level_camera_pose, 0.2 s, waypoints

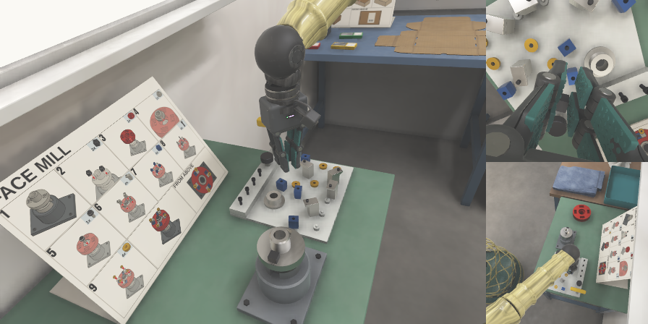R 38 419 542, 0 100 0, -93 0 -36, 13. Base. Camera 522, -8 61 79, 99 14 0
R510605386500600500407500464013 B500500500

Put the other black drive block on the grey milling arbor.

R509603381500600500400500504000
